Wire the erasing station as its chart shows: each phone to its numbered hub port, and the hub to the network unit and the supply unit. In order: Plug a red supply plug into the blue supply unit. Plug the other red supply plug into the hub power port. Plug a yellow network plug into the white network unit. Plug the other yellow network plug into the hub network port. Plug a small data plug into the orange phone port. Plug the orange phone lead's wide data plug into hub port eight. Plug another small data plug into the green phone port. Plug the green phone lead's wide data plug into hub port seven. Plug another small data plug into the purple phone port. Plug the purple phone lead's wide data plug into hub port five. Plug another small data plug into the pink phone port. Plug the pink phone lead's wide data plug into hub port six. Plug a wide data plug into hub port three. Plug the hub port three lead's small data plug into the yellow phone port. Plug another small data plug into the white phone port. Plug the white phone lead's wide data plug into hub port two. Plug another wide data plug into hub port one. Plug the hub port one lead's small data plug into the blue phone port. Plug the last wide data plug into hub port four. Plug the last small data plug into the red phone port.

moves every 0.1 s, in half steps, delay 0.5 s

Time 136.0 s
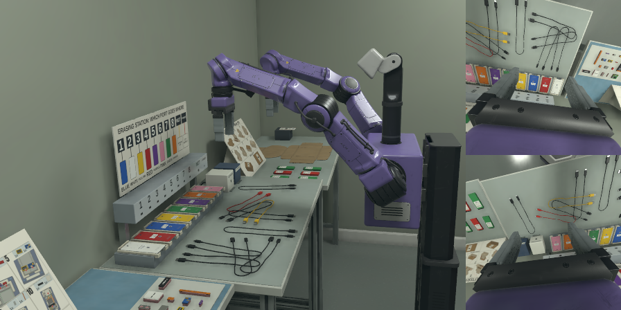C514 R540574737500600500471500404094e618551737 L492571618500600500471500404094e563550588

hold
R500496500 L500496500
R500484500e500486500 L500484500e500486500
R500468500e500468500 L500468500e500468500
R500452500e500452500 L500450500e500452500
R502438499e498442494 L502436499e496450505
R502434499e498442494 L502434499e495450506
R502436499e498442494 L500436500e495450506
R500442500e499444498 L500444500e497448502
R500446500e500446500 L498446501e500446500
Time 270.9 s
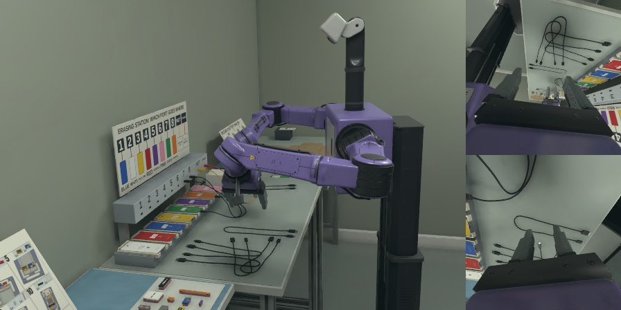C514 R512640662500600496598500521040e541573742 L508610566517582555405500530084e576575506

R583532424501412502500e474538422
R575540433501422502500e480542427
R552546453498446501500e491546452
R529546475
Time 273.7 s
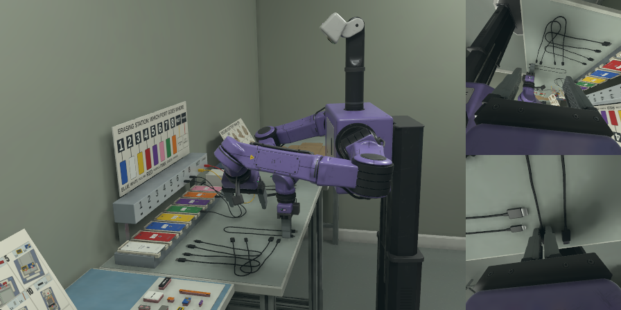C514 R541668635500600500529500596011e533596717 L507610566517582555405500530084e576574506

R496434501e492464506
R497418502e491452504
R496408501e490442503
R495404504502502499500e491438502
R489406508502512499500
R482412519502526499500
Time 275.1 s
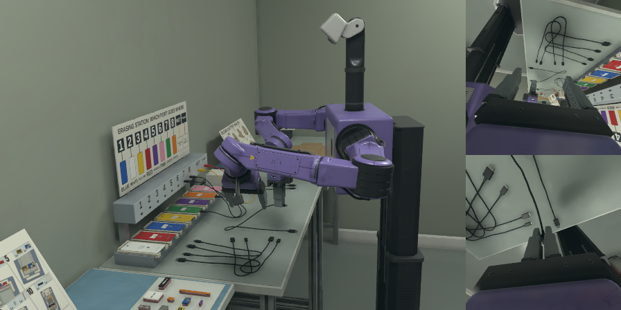C514 R535640641500600499555501583011e532576724 L508610565517582555405500530084e576575506

R449506561500592500500e526486541
R449506561500592500500e525484536
R450508560501592502500e524488535
R450508560501592502500e522488529
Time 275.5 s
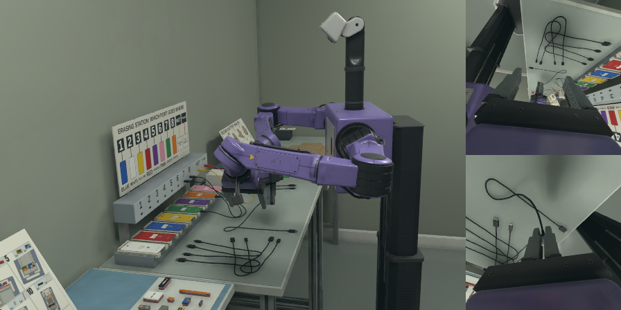C514 R527641651500600499590500544011e536573733 L507610566517582555405500530084e576574506

R450508560500592500500e522492529
R449508561500592500500e520488523
R449506561500592500500e520490523
R449506561500592500500e518492521
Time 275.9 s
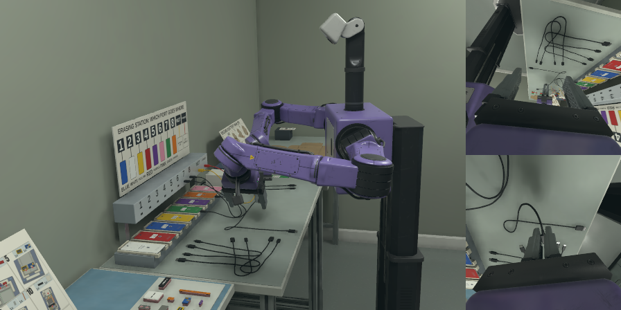C514 R518642661500600499600500493011e540571740 L507610566517582555405500530084e576575506

R450506560500592500500e516492518
R450506560500592500500e514492515
R450508560501592502500e511494512
R449508561501592502500
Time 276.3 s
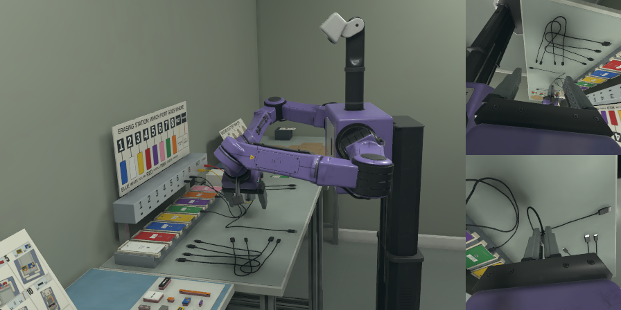C514 R510643671500600500582500443011e544569745 L507610566517582555405500530084e576574506

R447510563501592502500
R444512562500588500500
R439524556500574500500e494510495
R435536547500558500500
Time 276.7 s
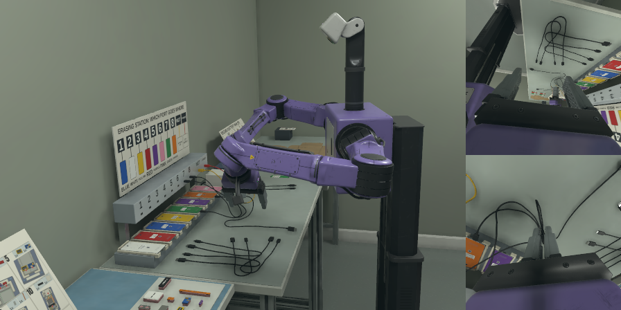C514 R502645681500600500542500409011e547568748 L507610566517582555405500530084e576574506

R438548537501534502500
R442550526501518502500
R453546518
R461536512
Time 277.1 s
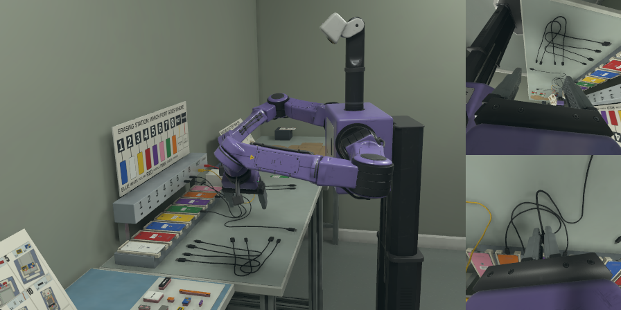C514 R493646691500600500491500400011e548566749 L507610566517582555405500530084e576575506

R470522507
R476510505
R479502506
R481500504
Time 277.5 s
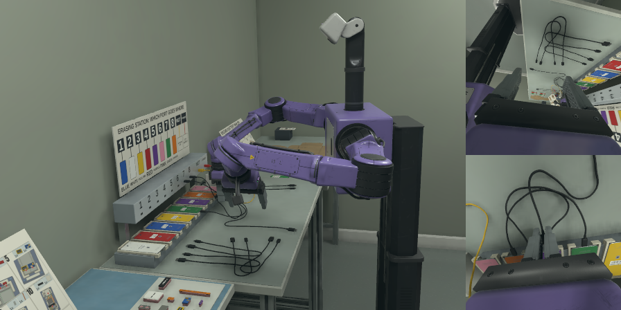C514 R482654698500600501470501405011e545570747 L507610566517582555405500530084e576575506

R482500506
R482500506
R479500508
R474500509
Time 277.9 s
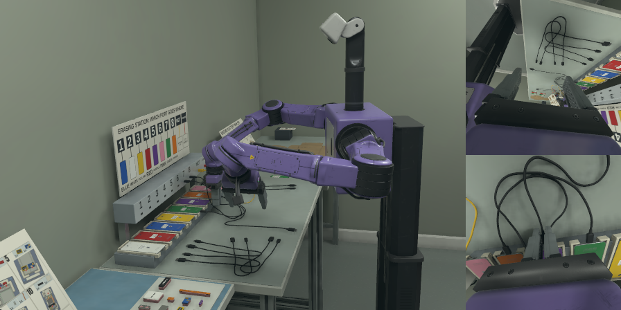C514 R478658699500600501470501405011e542573743 L507610566517582555405500530084e576575506

R476500508500500503500
hold
hold
hold
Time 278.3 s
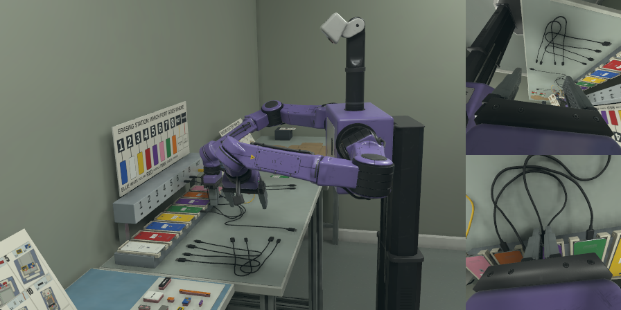C514 R475658699501600500471501404011e541573742 L508610565517582555405500530084e576575506

hold
R491500504e506502508
R497500502501500504510e508500511
R498500501501500504506e508498511
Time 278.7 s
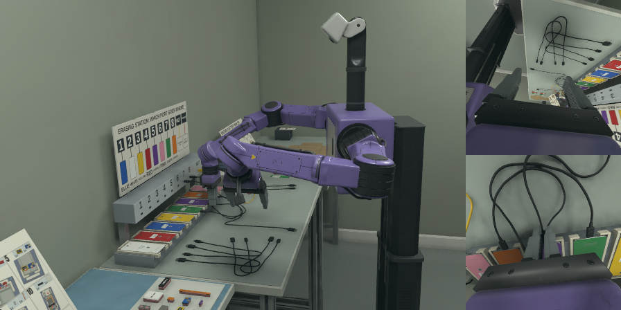C514 R474658700502600500471500404011e540574740 L508610565517582555405499530084e576575506

Re506500508
R504498499
hold
R503492500
R503488500500500500523
R508474497500496500500
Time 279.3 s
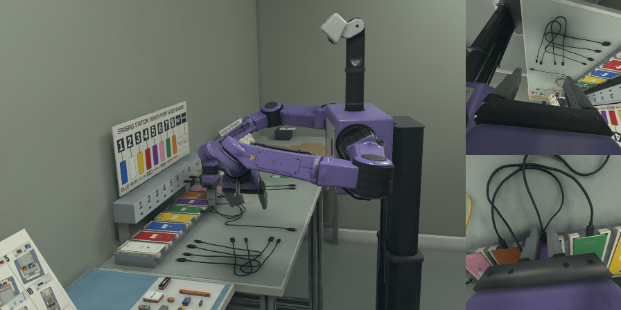C514 R474658700500600500470500404017e541574741 L507610566517582555405500530084e576575506

R520462490500488500500
R543462475500462500500
R567472459501438502500e523486527
R583484450501418502500e526494531
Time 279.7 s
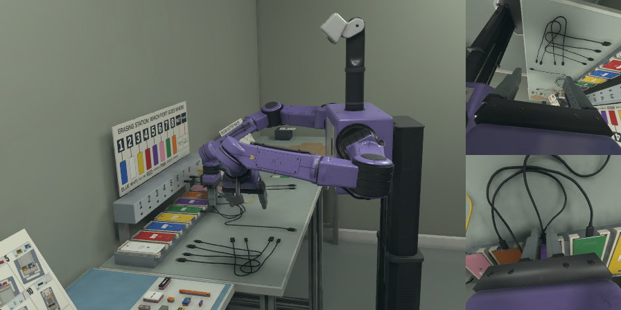C514 R474657700500600500471500404017e541574742 L508610566517582555405500530084e576575506

R589488445500410503500e526500531
R591490444500408503500e521502524
R592490443498406501500e518504521
R591490441498406501500e512504513
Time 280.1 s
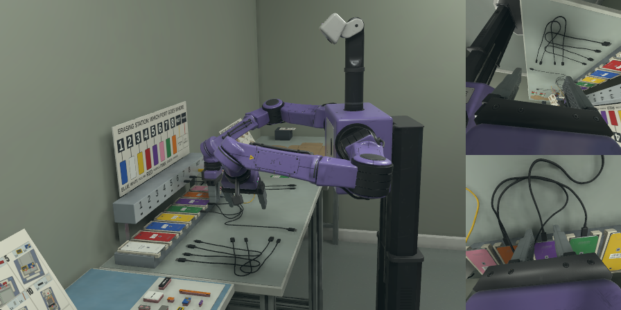C514 R477652698499600500477500403040e543571744 L507610566517582555405500530084e576575506

R591490441498406501500e510504510
R591490441498408501500e508506511
R592488443498408501500e504508505
R594488442497408500500e500508503
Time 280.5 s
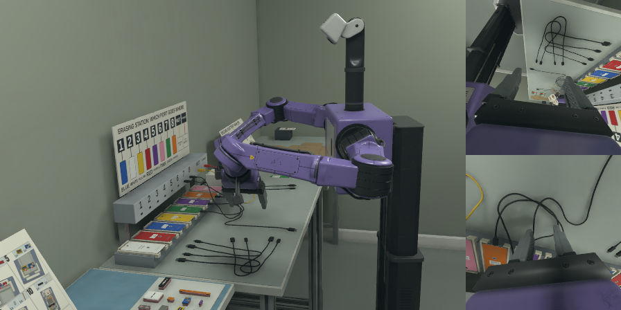C514 R491650690497600500525500403040e547570749 L507610566517582555405500530084e576575506

R592490443497408500500e495506496
R592490443497408500500e490508490
R592490443497408500500e485510484
R594488442496408498500
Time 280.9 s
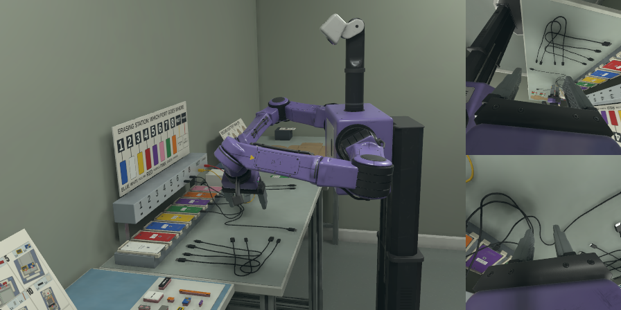C514 R506648680496600497571501430040e549571751 L507610566517582555405500530084e576575506

R595490443496408498500
R595490443496408498500e471506465
R593490444496408498500e467508460
R593488444496408498500e464514449
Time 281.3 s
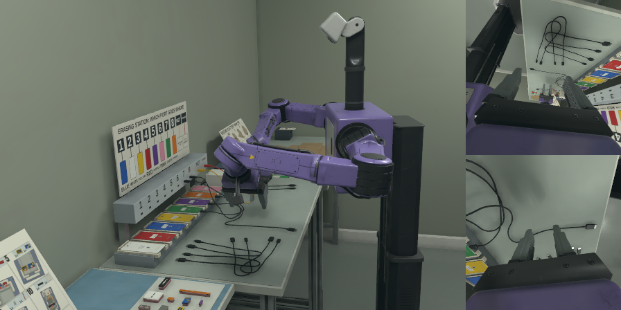C514 R519646672498600495595501469040e549572751 L508610566517582555405500530084e576574506

R593490444496408498500e461516442
R590498447498410497500e458522434
R582508453498418497500
R557524467498442497500
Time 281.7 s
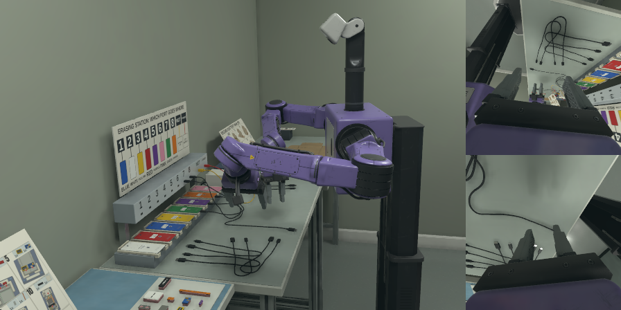C514 R535644662501600493598500522040e545573747 L507610566517582555405500530084e576575506

R532536483
R511530494
R503518500
R500506500500500500500
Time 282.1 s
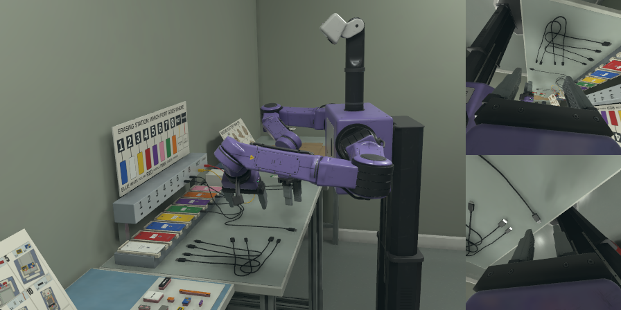C514 R552643652506600493568500573040e538575738 L507610566517582555405500530084e576575506

hold
hold
hold
B504500500
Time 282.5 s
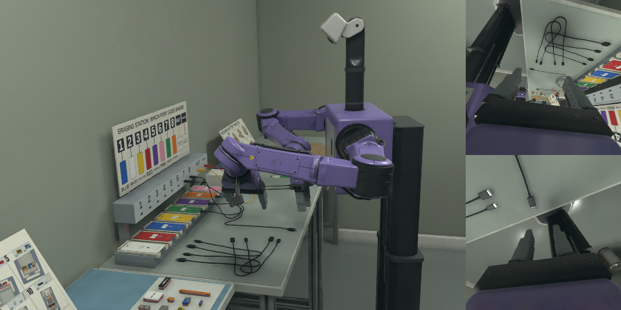C514 R559647647509599495547500588040e535580731 L507610565517582555405500530084e576575506

B516500500
B530500500
B536500498
B530500497
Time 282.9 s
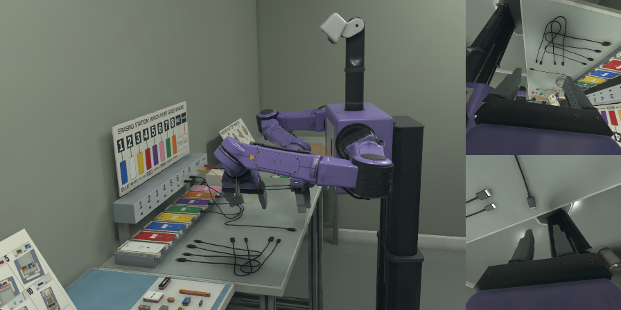C514 R559648647509599495547500588040e535580731 L507610566517582555405500530084e576575506

B516500498
hold
hold
hold
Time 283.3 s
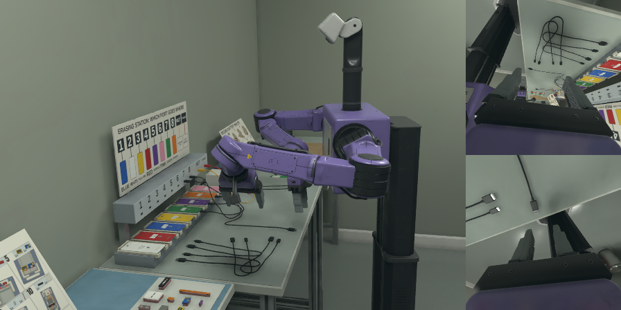C514 R555648648509600495547501588040e528580731 L504609566516582555404499529084e571575507

hold
hold
hold
hold
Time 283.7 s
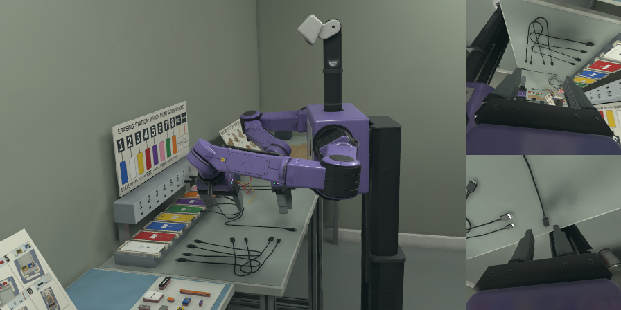C514 R543649649510599495548500588040e521580732 L491611567518582555405501530084e562574508

hold
hold
hold
hold
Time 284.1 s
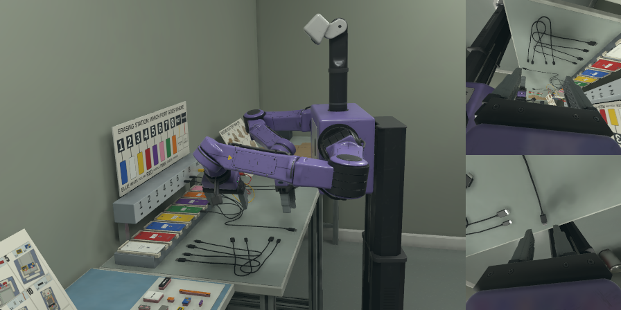C514 R545648648509599495547500588040e521580732 L493610567517582555405500530084e563575508

hold
R503506500
R503512500
R500522500
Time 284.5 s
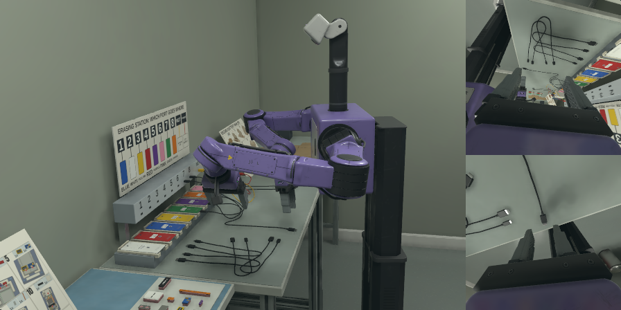C514 R546648648509599495547500588040e521580732 L494610567517582555405499530084e563575508

R498526501
R497530500
R500530500
R500528500
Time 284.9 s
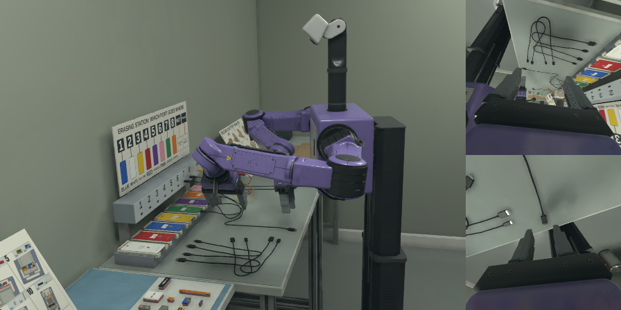C514 R545648648509599495547500588040e521580732 L494610567517582555405500530084e563575508

R500522500
R500514500e503516500
R500508500
hold
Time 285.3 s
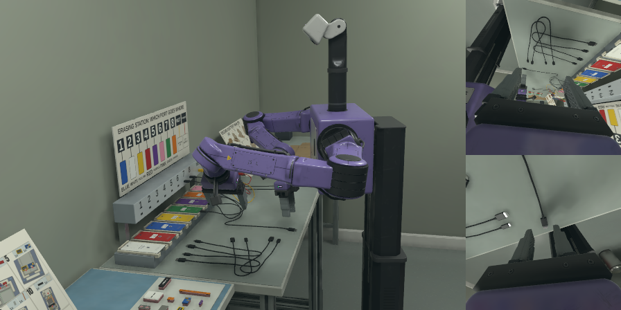C514 R545652649509599495547500588040e521582732 L494610567517582555405500530084e563575508

hold
hold
R501518502500496500492
R502536503500492500500
